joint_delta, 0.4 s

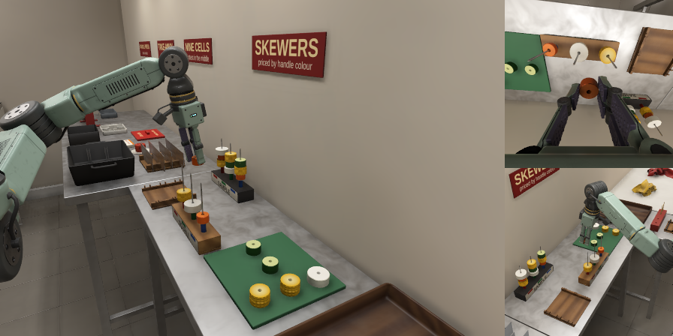R joints -78 105 66 97 75 102 155, 684 220 212, 18 0 -98, -3 100 0, 30. Torso joints 586. Camera 359 -573 489, 50 79 -35, 84 -54 0

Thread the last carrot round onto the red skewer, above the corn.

R444484487500505514556492
